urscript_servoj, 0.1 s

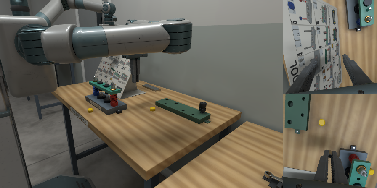R joints 94 39 -85 123 -84 95 -9, 493 -154 159, 1 0 -100, -100 -5 -1, 9. L joints 135 37 -124 109 122 -77 -29, 544 211 279, 0 0 -100, -100 -6 0, 70. Torso joints 663. Base. Camera -17 -908 399, 55 76 -33, 81 -59 0
servoj([1.6438, 0.6801, -1.4767, 2.1484, -1.4583, 1.6576, -0.1492]) # right
rq_move(238) # right
servoj([2.3502, 0.6477, -2.1575, 1.8971, 2.1283, -1.3515, -0.5098]) # left
rq_move(116) # left
set_torso([0.663])
set_base([0.000, 0.000, 0.0000])

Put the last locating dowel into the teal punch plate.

servoj([1.6998, 0.5997, -1.4586, 2.2565, -1.3731, 1.6452, 0.0456]) # right
rq_move(255) # right
servoj([2.3497, 0.6482, -2.1579, 1.8984, 2.1269, -1.3498, -0.5090]) # left
